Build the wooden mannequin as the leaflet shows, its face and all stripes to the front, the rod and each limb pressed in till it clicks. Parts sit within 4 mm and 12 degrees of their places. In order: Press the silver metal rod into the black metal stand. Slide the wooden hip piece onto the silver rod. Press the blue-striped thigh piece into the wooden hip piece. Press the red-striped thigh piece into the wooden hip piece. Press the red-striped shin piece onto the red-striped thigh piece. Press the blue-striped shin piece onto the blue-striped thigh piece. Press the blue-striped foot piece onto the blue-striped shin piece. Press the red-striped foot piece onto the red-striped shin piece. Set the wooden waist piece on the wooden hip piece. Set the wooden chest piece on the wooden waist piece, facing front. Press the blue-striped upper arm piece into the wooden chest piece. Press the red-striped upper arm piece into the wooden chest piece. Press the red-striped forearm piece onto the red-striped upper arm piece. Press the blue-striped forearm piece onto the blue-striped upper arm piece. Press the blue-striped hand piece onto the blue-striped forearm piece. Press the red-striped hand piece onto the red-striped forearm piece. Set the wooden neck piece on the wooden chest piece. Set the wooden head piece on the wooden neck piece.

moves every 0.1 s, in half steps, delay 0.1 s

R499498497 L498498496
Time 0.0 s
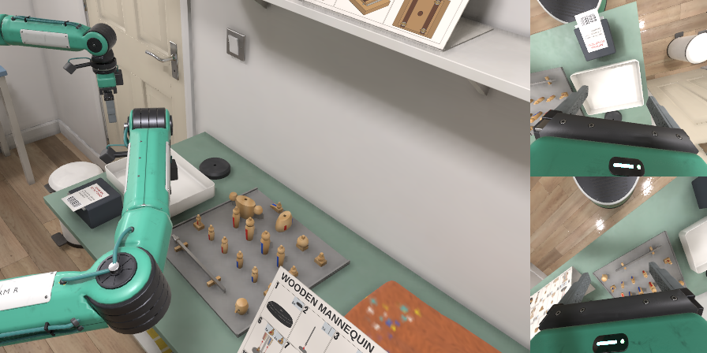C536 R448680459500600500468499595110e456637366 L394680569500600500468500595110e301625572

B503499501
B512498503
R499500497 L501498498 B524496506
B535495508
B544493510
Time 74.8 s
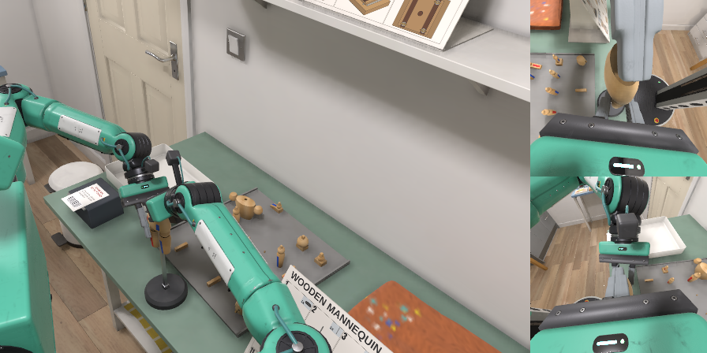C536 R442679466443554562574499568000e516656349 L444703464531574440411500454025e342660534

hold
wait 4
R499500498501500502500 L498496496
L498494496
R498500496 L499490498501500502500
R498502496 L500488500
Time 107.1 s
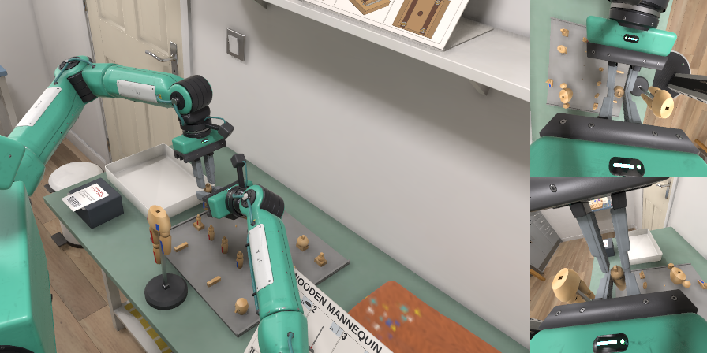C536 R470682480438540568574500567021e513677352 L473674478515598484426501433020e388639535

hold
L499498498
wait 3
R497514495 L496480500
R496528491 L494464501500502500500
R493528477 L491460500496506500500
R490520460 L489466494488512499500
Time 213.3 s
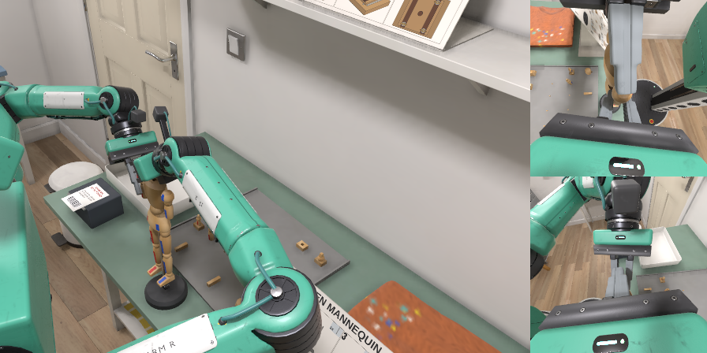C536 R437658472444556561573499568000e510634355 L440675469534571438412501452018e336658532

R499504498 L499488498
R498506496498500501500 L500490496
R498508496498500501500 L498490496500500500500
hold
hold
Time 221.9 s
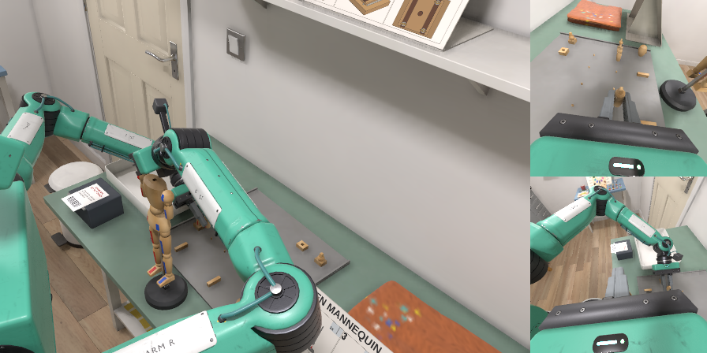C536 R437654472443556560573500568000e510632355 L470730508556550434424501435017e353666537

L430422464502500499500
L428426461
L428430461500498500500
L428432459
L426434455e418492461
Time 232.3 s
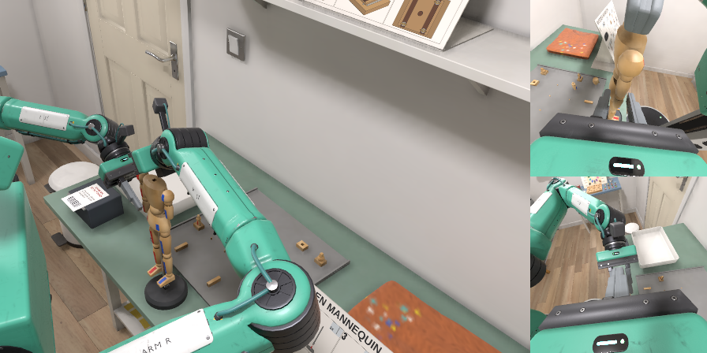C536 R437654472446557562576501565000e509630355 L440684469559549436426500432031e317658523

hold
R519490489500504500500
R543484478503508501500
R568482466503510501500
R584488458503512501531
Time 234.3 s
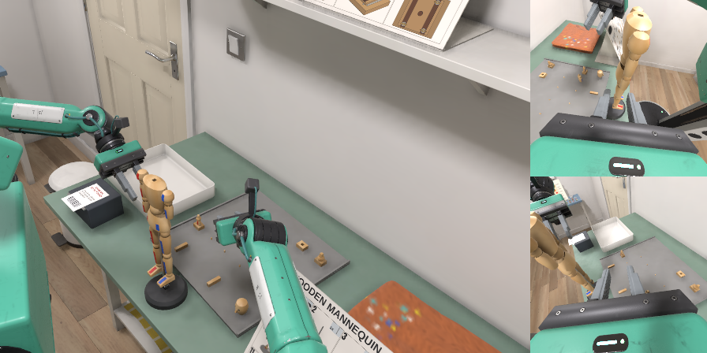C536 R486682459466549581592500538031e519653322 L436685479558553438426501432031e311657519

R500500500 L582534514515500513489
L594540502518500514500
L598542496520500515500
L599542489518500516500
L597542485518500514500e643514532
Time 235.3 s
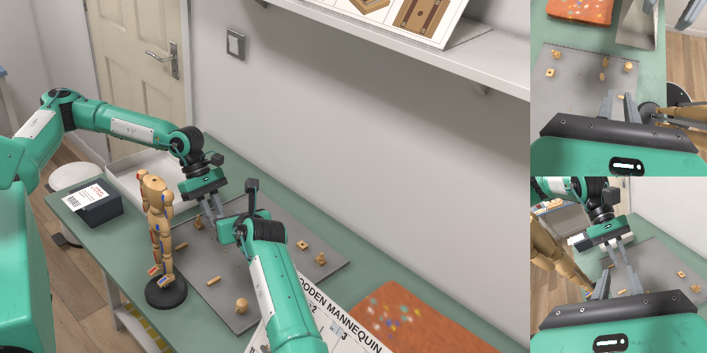C536 R486683460466549580592500538031e519653323 L483707479539580455424500435020e375664538

L585556473519500513500
L572558475517500512500
L557556480514500511500e590508471
L534550488510500506500e560506478
L514540493506500504500
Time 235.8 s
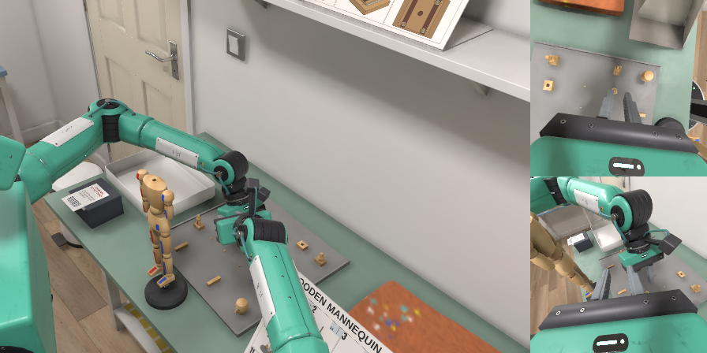C536 R486683460466549581592500538031e519653323 L504723472527591468424500435020e406667531

L503522496
hold
L499498498502500499500
hold
hold
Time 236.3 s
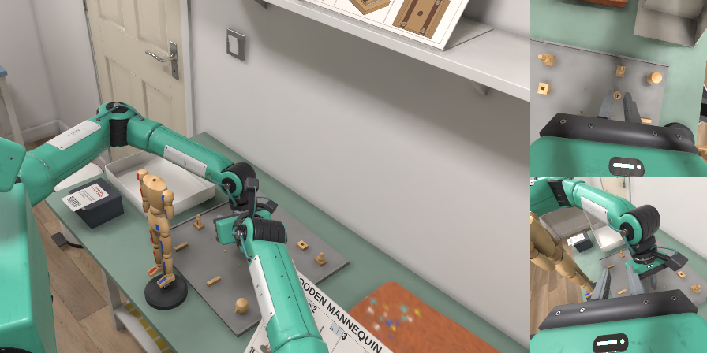C536 R486683460466549581592500538031e519653323 L505728472526591469424501435020e408668531

hold
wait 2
L496512497
L496526497
L496536497500502500500
L499538498
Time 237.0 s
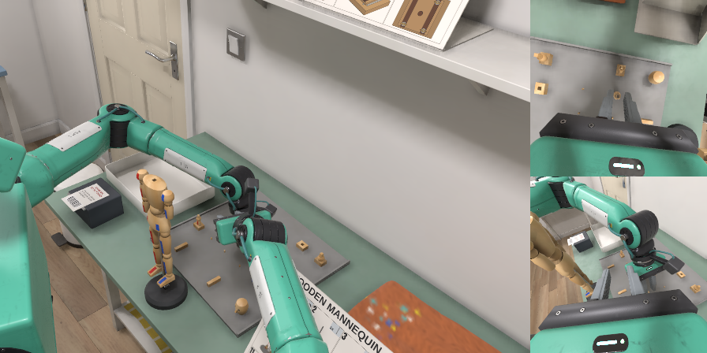C536 R486683460466549581592500538031e519653323 L505732472526592469423501436020e408670530

L499532498
L499520498
L496510497
hold
L499498498
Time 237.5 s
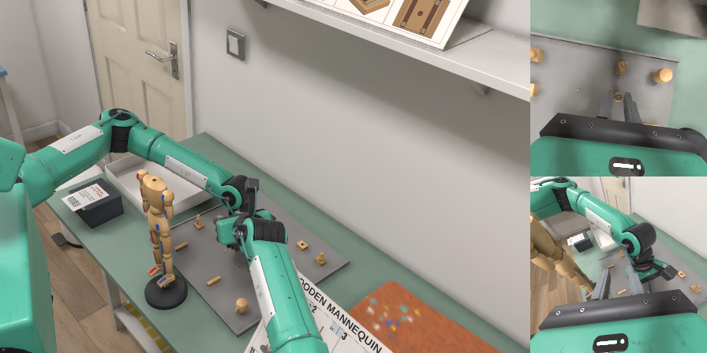C536 R486683460466549581592500538031e519653323 L505738472526591469423501436020e408672530

L499496498500500500480
hold
L499498498
hold
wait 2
L499480498
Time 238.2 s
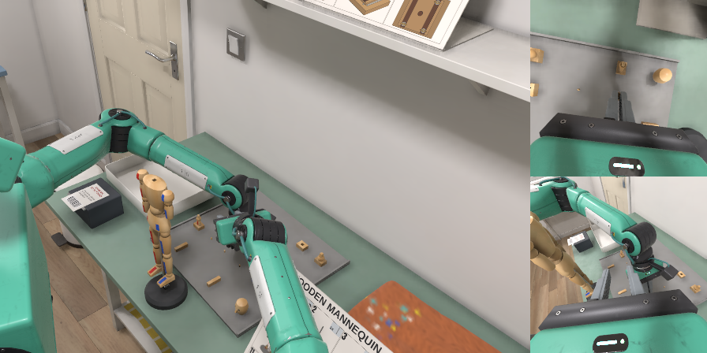C536 R486683460466549581592500538031e519653323 L505738472526591469423500436004e408672530

L497456499
L493430499500504500500
L485418496500510500500
L470406497500516500500
L453400498500518500500e472458511
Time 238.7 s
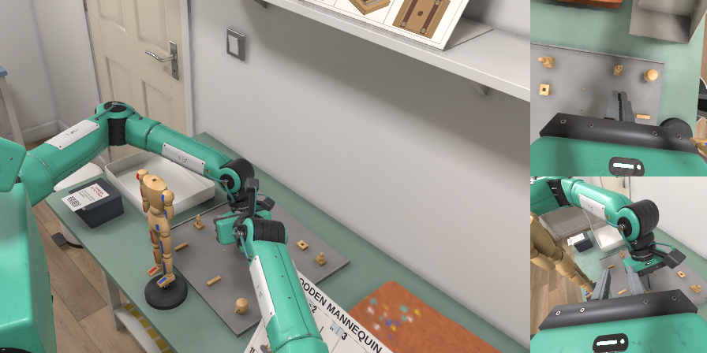C536 R486683460466549581592500538031e519653323 L502720472524591468419501441004e405666532

L441400497501518502500e465456514
R496498497e500506500 L436402495501518502500e464460513
Re500506504 L439404487499518503500e468468508
L449398480498518501500
L464402475500516500500
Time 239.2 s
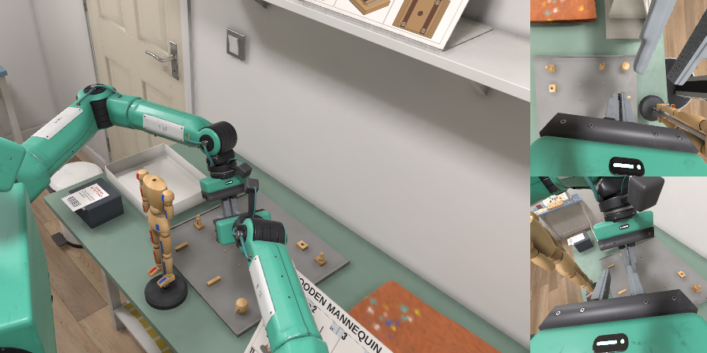C536 R486683460466549581592500538031e519652323 L488697470519591465412501453004e397657535

L482414471500514500500
L496432473498512501500
L501452478499508503500
L500474487
hold
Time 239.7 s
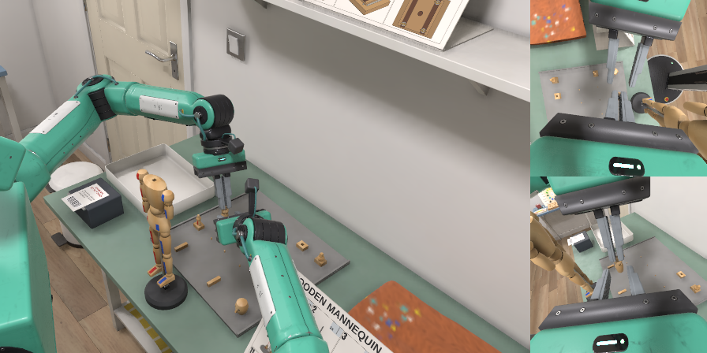C536 R486683460466549581592500538031e519652323 L485680465515591462407500463004e399650534

hold
hold
hold
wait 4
R494504510500502500500
R488512521501502502500
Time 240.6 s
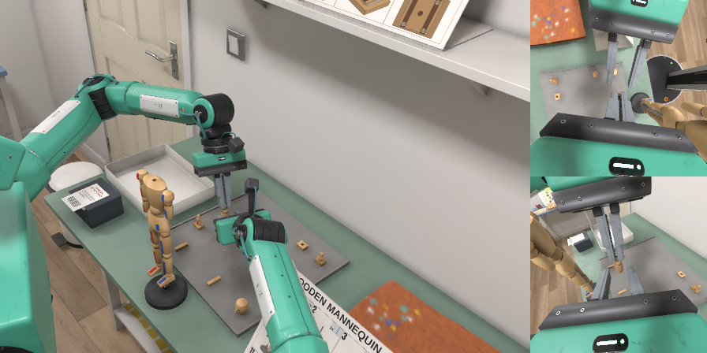C536 R486683461467549581593500538031e519652324 L485679464515591462407500462004e400650533

R485516529
R485518529 L499498498
R487514524
R490508516
R494502505
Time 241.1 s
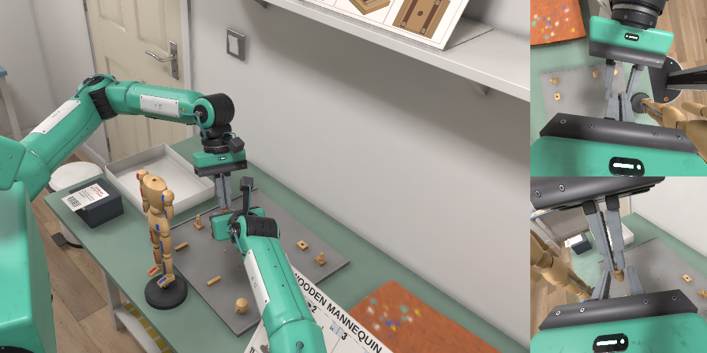C536 R483688467467548581593501538031e518653331 L485679465515591462407500463004e400650533

R497500499
hold
R499498498500500500469
hold
hold
R498498496
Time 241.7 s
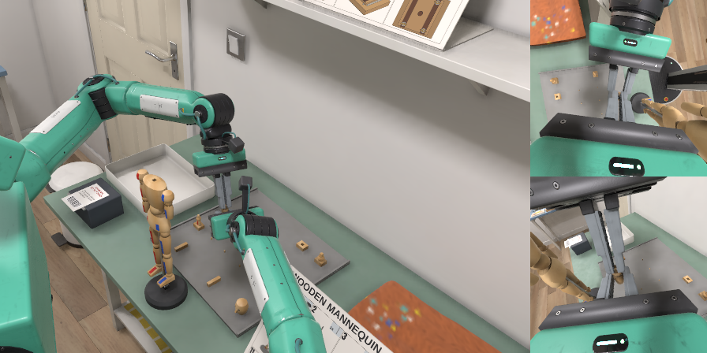C536 R483688468467548581593501538017e518653332 L485679465515591462407500463004e400650533

hold
hold
L499498498499500498516
hold
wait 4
R495512494500498500500 L496486502
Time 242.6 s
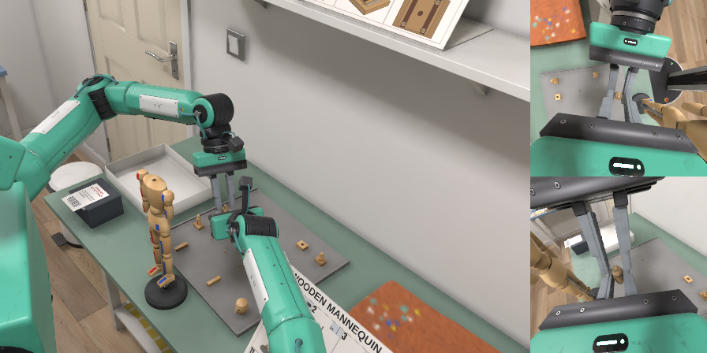C536 R483688468467548581593501538016e518653332 L485679465516591462407500462020e399650533

R490522489499494498500 L494474507
R483520477497490499500 L491462509
R474510468497486499500 L486456507496500497500
R468500460499484498500 L472448498489500496500e470488507
R464494457499484498500 L454446486484500494500
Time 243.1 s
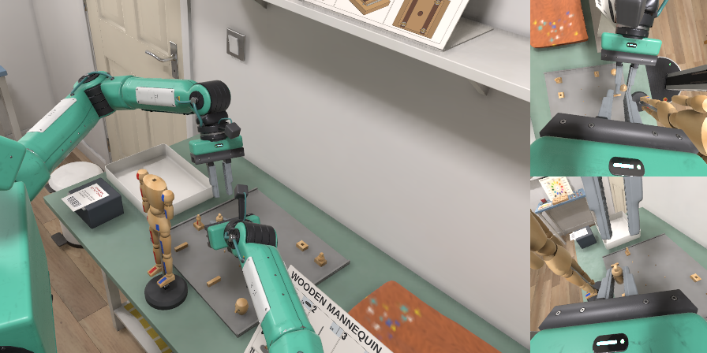C536 R478692462460550577589501546016e519658329 L482670467517589459407500462020e396648534

R459490451499482498500 L434442473481500491500
R454488444497478499500 L421442464478500491480
R453488443497478499500 L418440461475498490500
R454488449500480500500 L421440464476498491500
R457490461500482500500 L433448470481500491500
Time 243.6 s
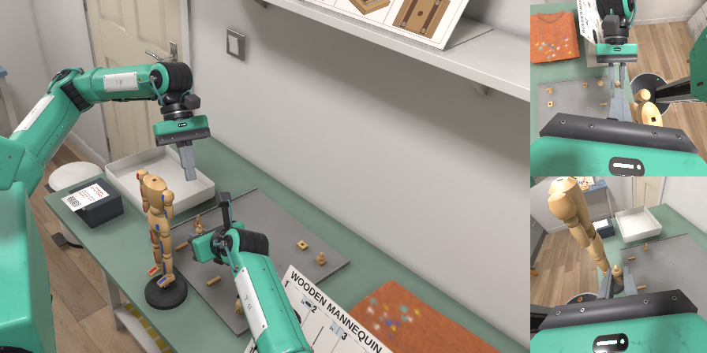C536 R467689449448552568580500561016e519661321 L463655459525578443408501461000e378649537

R463490473500484500500 L447462472484500494500
R470494488500488500500 L465484472488500497500
R474496501501492502500 L481504474490500498500
R476498511 L497518475
R479498517500498500500 L502524477497502499500e503502501
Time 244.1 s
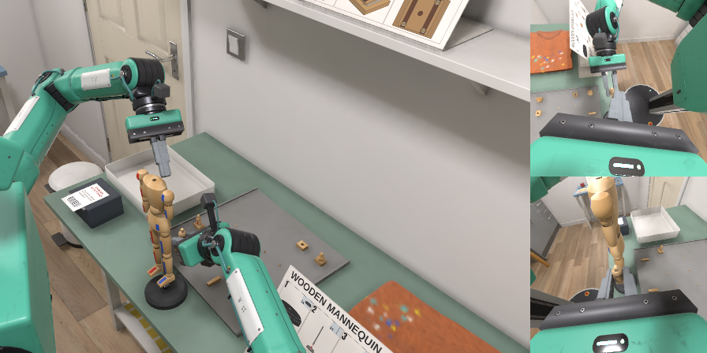C536 R459688447441551563573501568016e519663324 L455652453528571435408501461000e371651538

R487498510 L503516483
hold
R498498496
hold
hold
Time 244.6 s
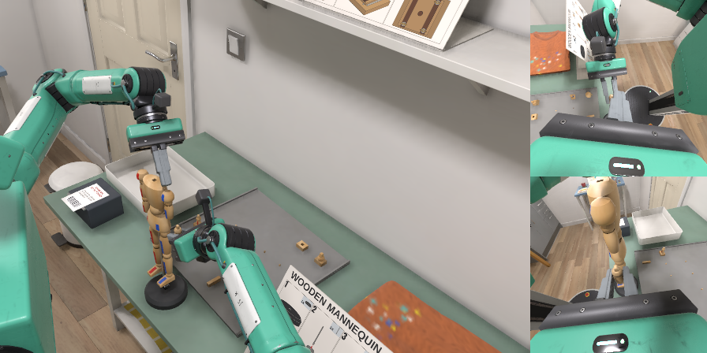C536 R458688449441551563573501568016e519662326 L456655451528571435408501462000e371650538

hold
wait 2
R487500510 L498504496
R476502524499502498500 L499510498
R472502529496502497500e499474540 L497512499
R477502522496502497500 L497510499
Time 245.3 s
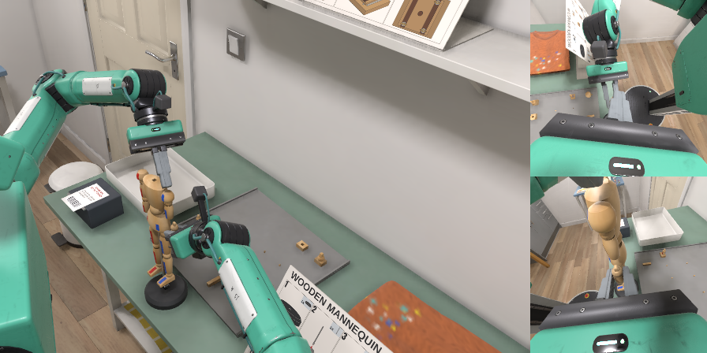C536 R454689453442553562574501568016e519660332 L456656451528571435408501462000e370651538

R487498510
R496500500
R498498496
hold
hold
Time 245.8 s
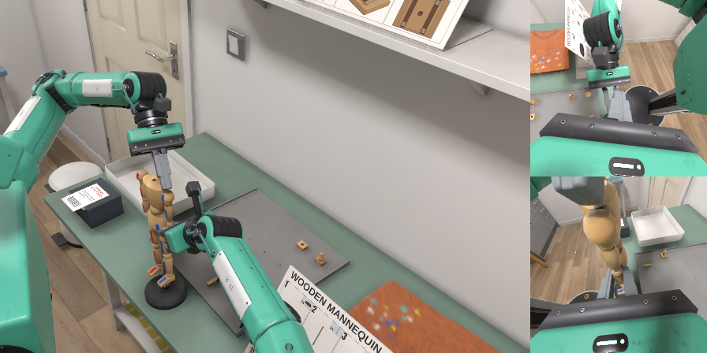C536 R452689455443553562574501567016e518658334 L456657451528571435408501462000e370651538

hold
hold
hold
R499496498501500497500
R499492498 L500500496
R500490496501500497500 L498502496499500498500
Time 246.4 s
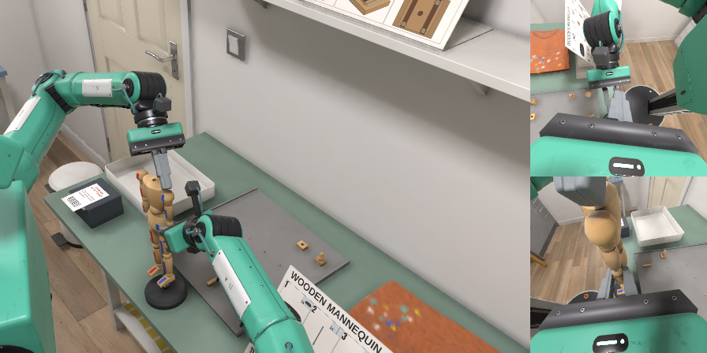C536 R452689455443554563574500567016e518657334 L456657451528571435408501462000e370651538

R502488495 L498502496
R500488496 L499504498
R499490498 L499506498
L499506498
hold
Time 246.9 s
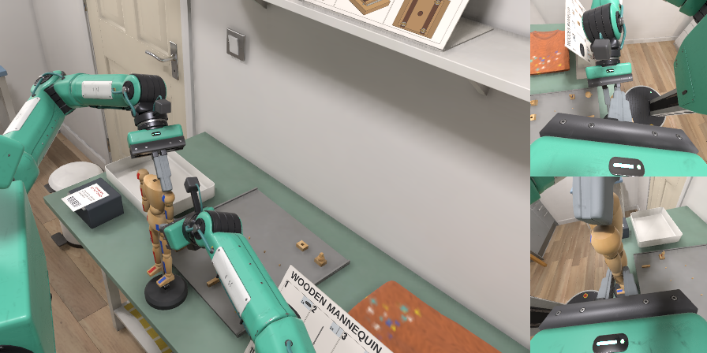C536 R453687455444554562574499567016e518656334 L456659451528570434408501461000e369652538

hold
hold
R498492496
R498488496 L498502496
R499486498 L498506496
R497486499 L497508495
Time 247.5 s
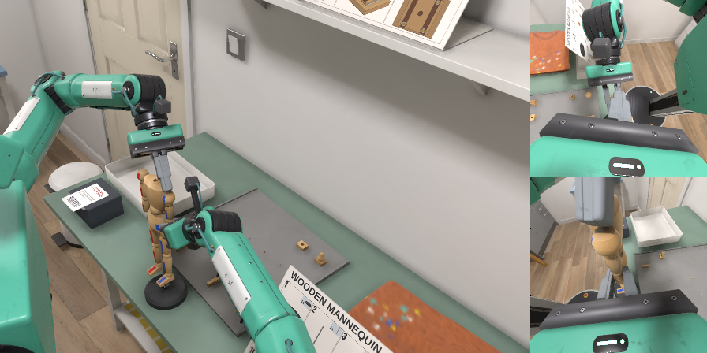C536 R453686455444555562574500567016e518655334 L456659451529570434408502461000e369652538

R499486498 L497510495
hold
hold
hold
R498492496 L499504494
R498498496 L499496494
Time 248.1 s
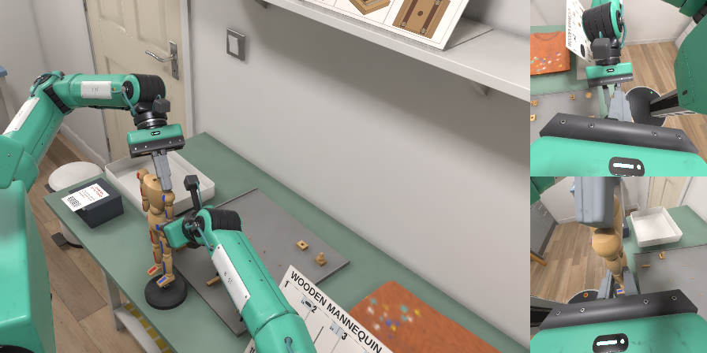C536 R453686455444555562574499567016e518655334 L456658452529569434408502461000e369652538

R500502496 L499484494
R500508496 L500476496
L498480496
R498504496
hold
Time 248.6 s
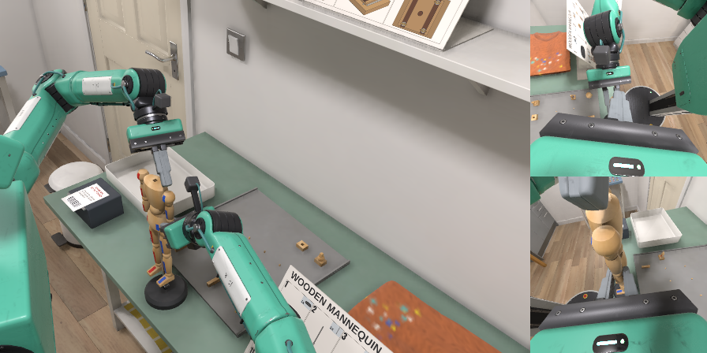C536 R453686455444554563574499567016e518656334 L456655451528570434408501462000e371651538

R498502496
hold
R498498496
R498496496
R498494496
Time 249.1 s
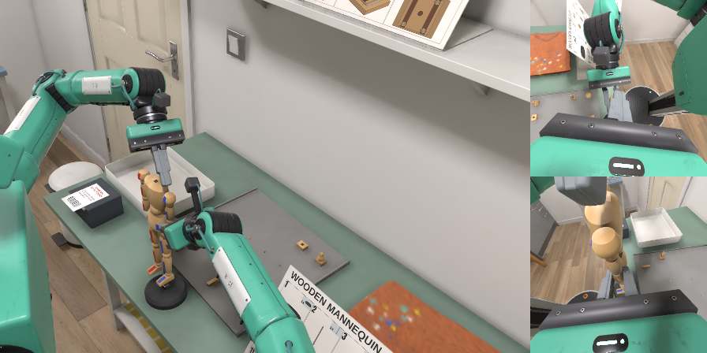C536 R453686455444554563574499567016e518656334 L456655451528570434408501462000e371651538

hold
R498494496500500500514
hold
hold
hold
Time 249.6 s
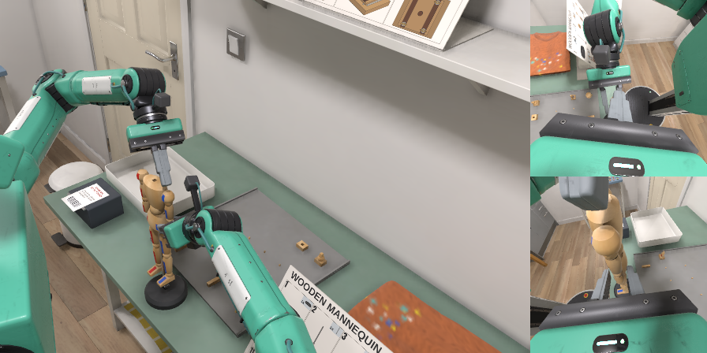C536 R453686455444554562574499567030e518655334 L456655451528570434408501462000e371651538

hold
hold
hold
hold
L522496505504498503500
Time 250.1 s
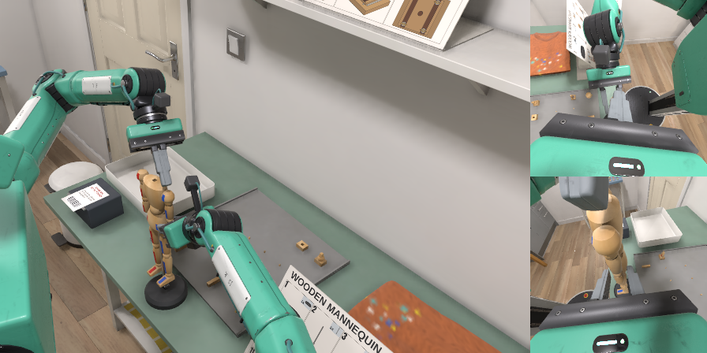C536 R453686455444554562574499567030e518655334 L456655451528570434408501462000e371651538

L546496514507496506500
L574506521511496508500
R504500494 L588522527513494509520e577490490
R512498483 L592540532515492508500e574492487
R520498473 L590552531515492508500e569498487
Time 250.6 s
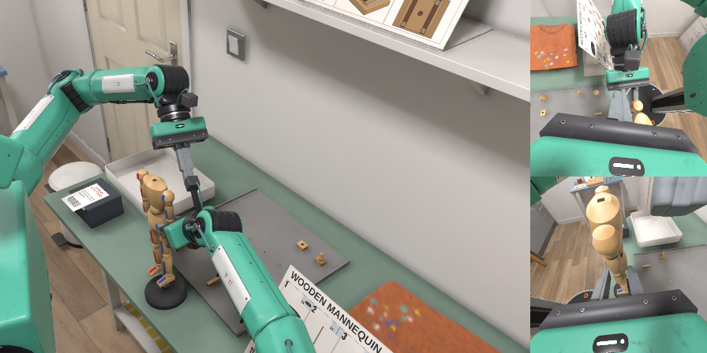C536 R453686455444554562574499567030e518655333 L469657456526576440409498459000e383649537

R526496466503500501500 L583564525516492510500e567502486
R532492465504500503500 L576574521516492510500e563504484
R544482471504500505500 L573582519517490508500
R554468479507500506500 L570584513517490508500
R558460488508500507500e499524470 L563590508517490508500
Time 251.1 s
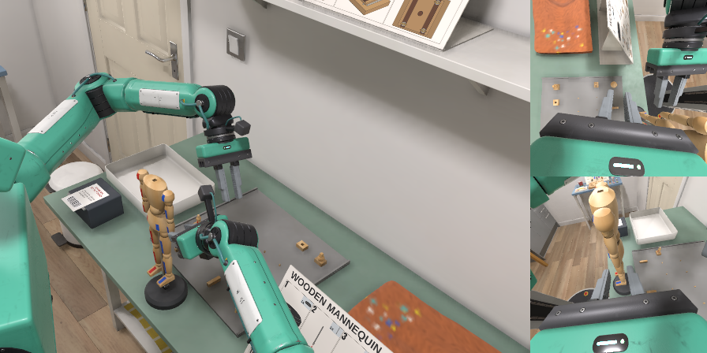C536 R463683447443551564574499567030e519662321 L493676463522586454413496451020e403650532

R558454497508500507492e499518487 L562594504517490508500
R556452507508500507500e499514498 L555596499517490508500
R557452513508500507500e500516504 L550600494518490509500
R557454517508500507500e500516513 L546602489519490507500
R558458519508500507500e499518522 L539604484519490507500
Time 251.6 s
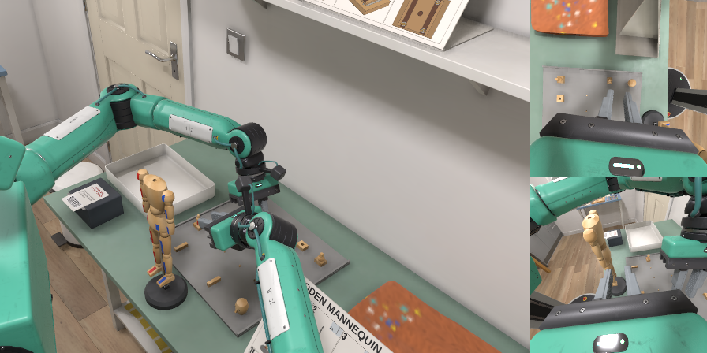C536 R477673448440544567574499567022e519664319 L507699464518593467417496444020e416653527

R555464523508500507500e499514527 L531598481517488508500
R549474528508500507500e499514531 L523594478516490506500
R532488531507500506500 L512580483513492505500
R514500533506500504500 L504560489510494502500
R493504532 L500536496
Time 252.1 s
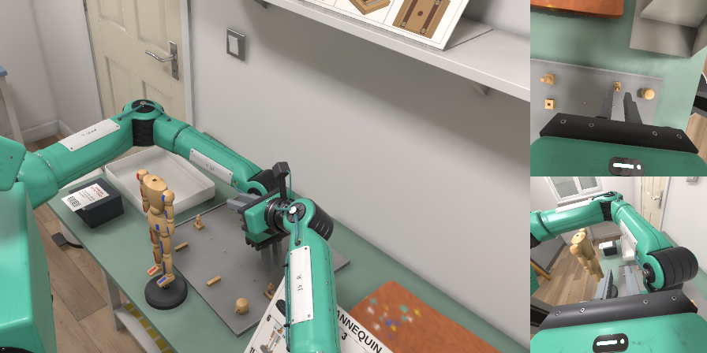C536 R491666455437535569574500567022e519668326 L515725460514597482422499437020e429660519

R483506526 L497518499
R484504514
R493502503501500502500
hold
hold
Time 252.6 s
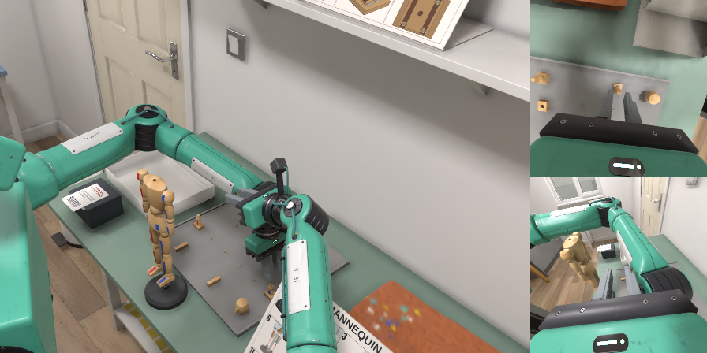C536 R489667460436533570574500567022e518670331 L515730460514598484423501436020e430662518

hold
hold
hold
L499512498
L497526499
L497536499
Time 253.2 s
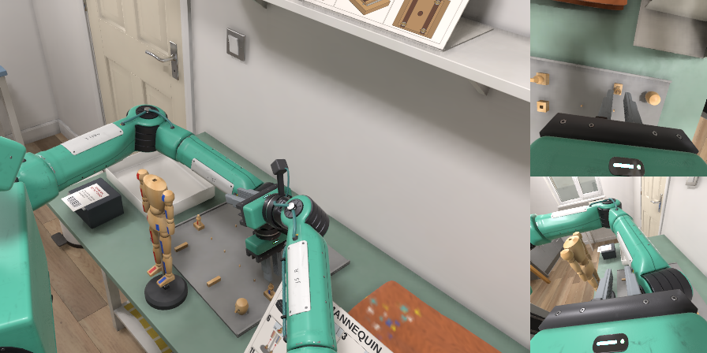C536 R489667460436533570574500567022e518670331 L515733460514598484423501436020e430663518

L497536499
L496530497
L496522497
L499510498
hold
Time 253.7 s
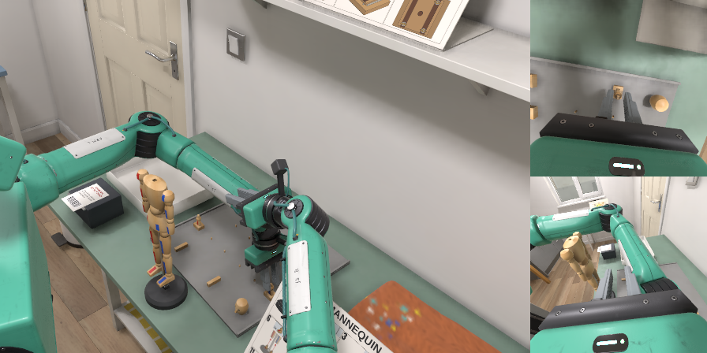C536 R489667460436533570574500567022e518670331 L515740460514598484423501436020e430667518

hold
L497498499500500500480
hold
hold
L499500498
hold
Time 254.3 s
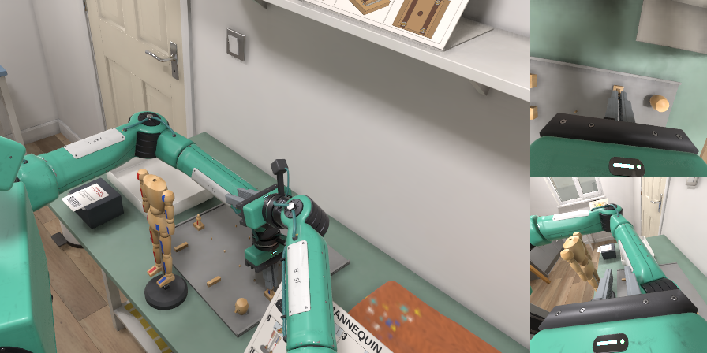C536 R489667460436533570574500567022e518670331 L515740460514598484423501436004e430667518

hold
L499482498
L500464500
L504462509
L510474522
L518492542
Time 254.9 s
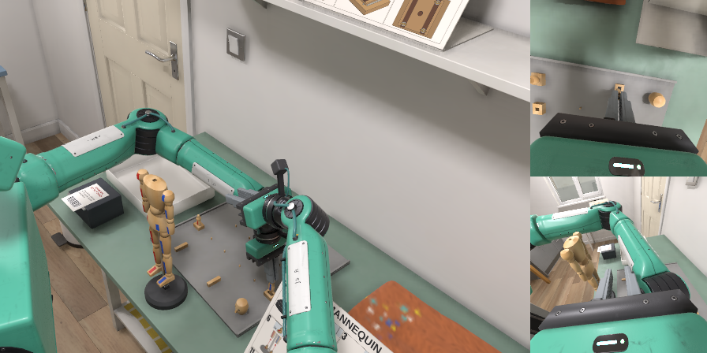C536 R489667460436533570574500567022e518670331 L516734462514598484423501436004e430664518

L523502562
L516502572502498499500
L504488569
L485468558
L469448546
